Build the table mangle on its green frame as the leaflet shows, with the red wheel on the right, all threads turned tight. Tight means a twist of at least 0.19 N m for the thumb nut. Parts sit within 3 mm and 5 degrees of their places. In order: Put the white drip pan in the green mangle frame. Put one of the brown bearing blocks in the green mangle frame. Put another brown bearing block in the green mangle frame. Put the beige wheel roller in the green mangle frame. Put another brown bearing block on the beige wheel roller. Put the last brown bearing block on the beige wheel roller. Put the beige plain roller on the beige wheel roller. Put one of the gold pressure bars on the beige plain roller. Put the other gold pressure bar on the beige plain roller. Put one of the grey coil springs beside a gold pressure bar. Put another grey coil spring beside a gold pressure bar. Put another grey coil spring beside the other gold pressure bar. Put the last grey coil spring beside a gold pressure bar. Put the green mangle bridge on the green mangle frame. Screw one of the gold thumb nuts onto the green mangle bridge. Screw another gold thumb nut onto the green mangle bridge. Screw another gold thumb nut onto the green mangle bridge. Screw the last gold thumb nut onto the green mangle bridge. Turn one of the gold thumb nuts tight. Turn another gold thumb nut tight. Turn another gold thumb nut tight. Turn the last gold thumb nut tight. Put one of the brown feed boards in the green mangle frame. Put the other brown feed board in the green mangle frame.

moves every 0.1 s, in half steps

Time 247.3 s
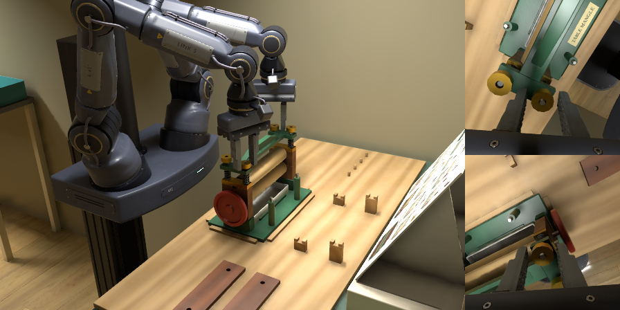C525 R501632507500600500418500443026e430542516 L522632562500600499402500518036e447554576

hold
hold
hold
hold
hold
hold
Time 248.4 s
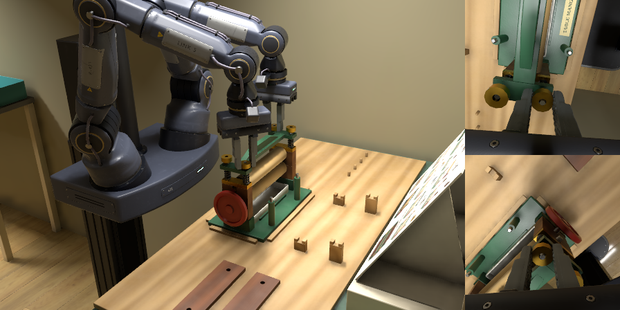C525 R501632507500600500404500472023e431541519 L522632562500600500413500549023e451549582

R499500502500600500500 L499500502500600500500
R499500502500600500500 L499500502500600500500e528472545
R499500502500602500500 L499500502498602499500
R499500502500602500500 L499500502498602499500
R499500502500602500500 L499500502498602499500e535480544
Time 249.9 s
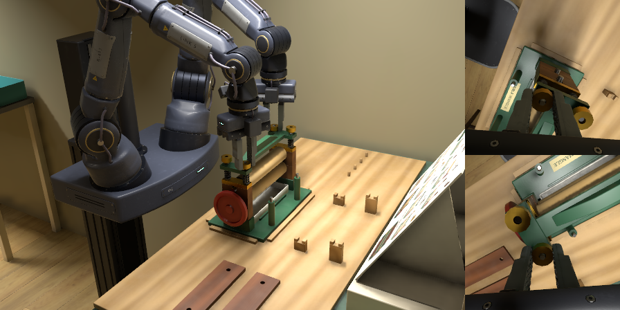C525 R501632507499600500587501548023e438539538 L522632562500600500596500472023e476536614

R500500500498544499500 L497498501500544500500
R500500500501532498500 L497498501500532500500
R500500500501524498500 L497498501500522500500
R497500501498516499500 L497498501500514500500
hold
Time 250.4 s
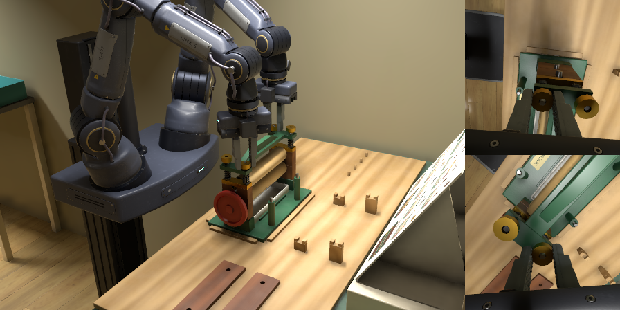C525 R501632507500600500597500524023e439540541 L522632562500600500586500448023e478536615

hold
R499500502500502500513 L497498501498502499513
hold
L497498501500502500500
hold
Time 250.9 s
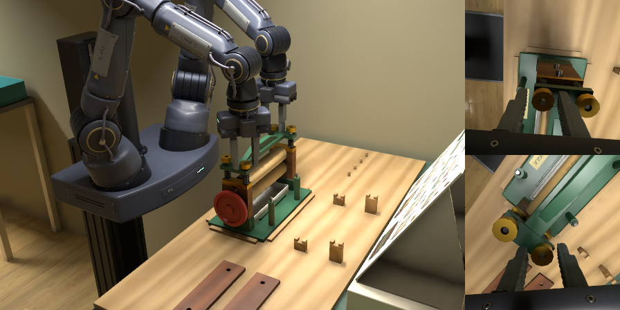C525 R502632507500600499597500522036e439540541 L522632562500600499585499447036e478536616

R498496499 L500496500
R498480499 L499482502
R497468501 L499468502
R494470504500496500500 L501468498500496500500
R491480507500490500500 L504480495500490500500
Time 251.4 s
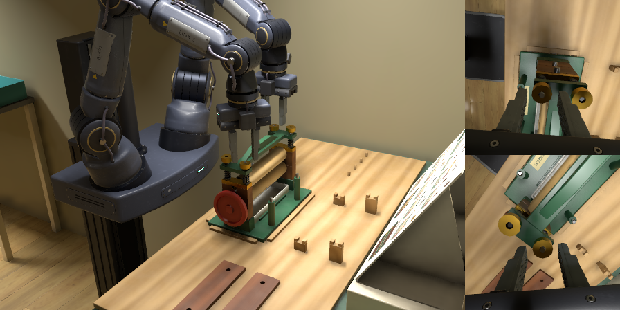C525 R501628507500600499597500522036e437539541 L522628562500600499585499447036e478536618

R484490511500478500500 L513490490500480500500
R476498516500470500500 L519496486500472500500
R473500517503468499500 L522500485500466500500
R472500518502464501500 L524500484500464500500e499508458
R472500518500464500500 L524500484500464500500
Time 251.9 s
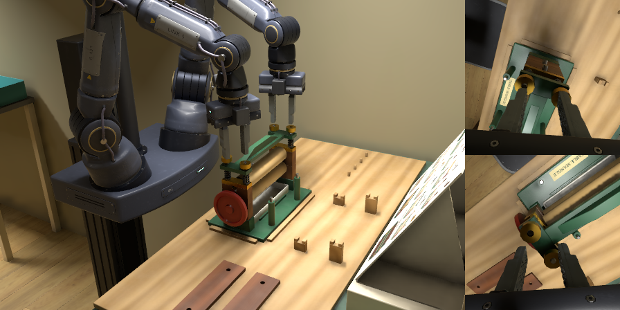C525 R496626510500600500589500545036e429537538 L527626558500600499595500469036e478537611

R475500517500466500500 L522500484500466500500
R478500515500474500500 L518500488500472500500
R484500511500476500500e486496498 L511500494500476500500
R491498507500448500500e491498492 L505500498500448500500
R497498503500418500500e493500482 L500500500500418500500
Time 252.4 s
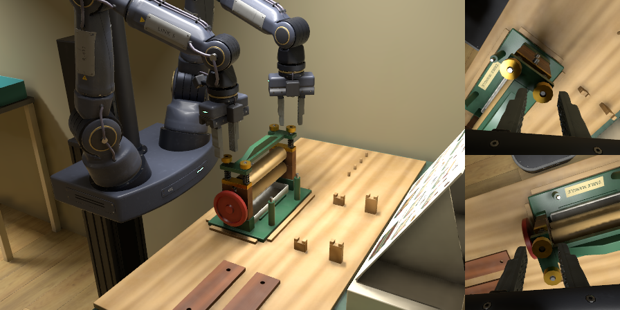C525 R491626514500600500571500571036e423535536 L533626555500600500600500499036e478539603

R498498499500404500500 L498498499500404500500
R497498501500404500500 L497498501500402500500
R499500502500400500500 L497500501500400500500e469510465
R499500502500402500500 L497500501500402500500
R497498501500402500500 L499498502500402500500
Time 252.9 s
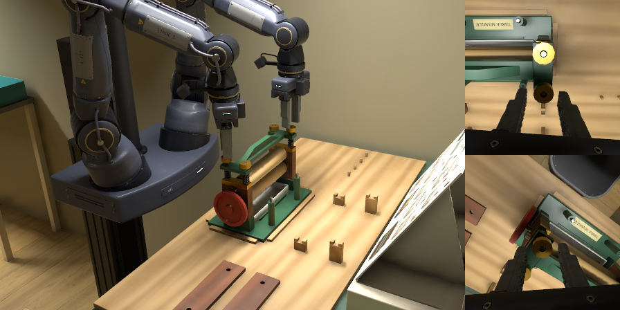C525 R491626514500600500479500598036e421536529 L532626555500600500554500584036e470541595

R497498501500402500500 L498498504500402500500e473516462
R499498502498402499500 L499500502500402500500
R499498502499400497500 L499500502500402500500
R499500502500402500500 L499498502500402500500e474524458
R497500501500402500500 L497498501500402500500
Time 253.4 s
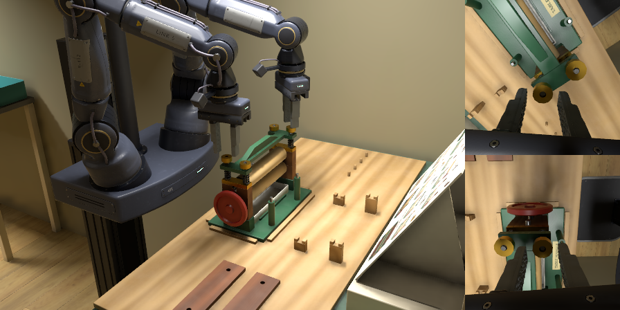C525 R491626514500600500408500540036e420537525 L533626555500600500463500593036e463546584

R499498502500402500500e499502493 L497500501500404500500
R499498502500404500500 L498500504500404500500
R498498504500402500500 L498500504500402500500
R497500501500408500500 L499498502500408500500e484532461
R499500502500442500500 L499498502500442500500
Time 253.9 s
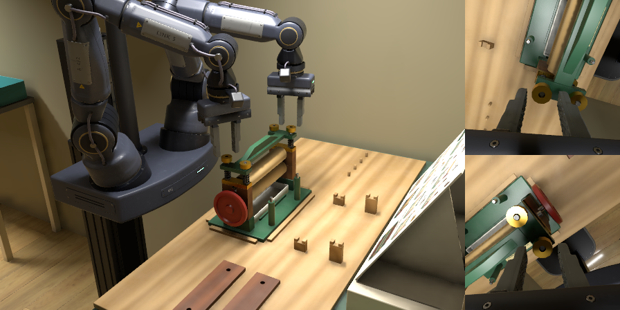C525 R491626513500600500413500451036e419538522 L532626555500600500404500527036e457554574

hold
R498498504500498500500
L499500502500500500500
hold
hold
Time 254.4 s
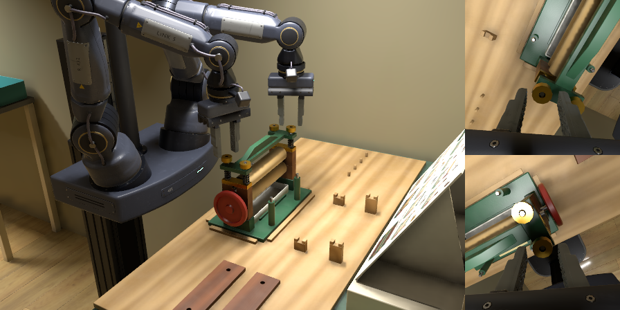C525 R491626514500600500417500444036e419538521 L533626555500600500402500519036e457555573

R500506500499498497500 L498506504
R500514500 L498516504498498499500
R499518502 L498520504
R499516502 L501516503
R499510502 L499508502
